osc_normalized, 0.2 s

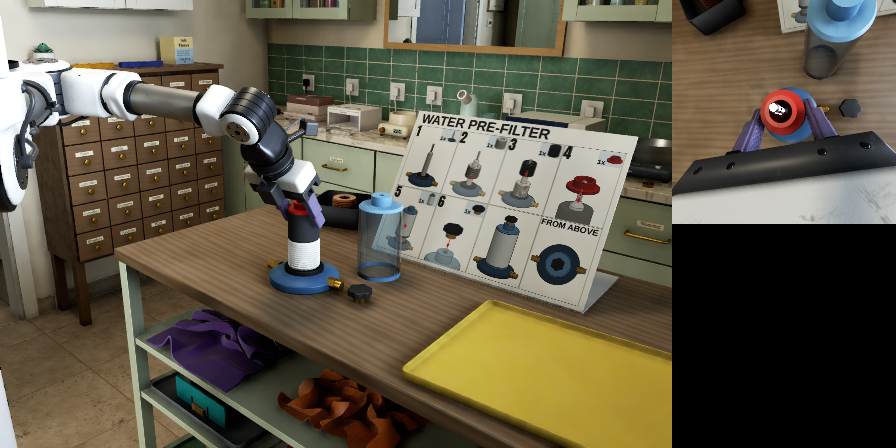R 699 -155 1000, 56 -8 -83, -15 -99 0, 54. Camera -143 -632 1314, 85 42 -32, 44 -90 1

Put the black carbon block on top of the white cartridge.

[0.000, 0.000, 0.000, 0.000, 0.000, 0.000, -0.48]
